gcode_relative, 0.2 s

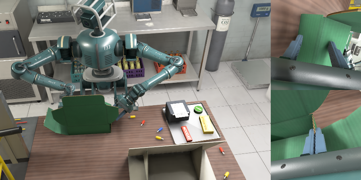R 485 -174 58, 88 0 -47, 0 -100 0, 2. L 467 88 81, 31 -73 -61, 0 -64 77, 58. Base. Camera 1497 157 1132, -77 4 -64, 6 100 0

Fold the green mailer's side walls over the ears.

T1 G91 G1 X0.0 Y0.0 Z0.0 A0.0 B0.0 C0.0 S0.0
T2 G91 G1 X2.9 Y-17.2 Z0.3 A5.3 B-1.7 C1.4 S58.0
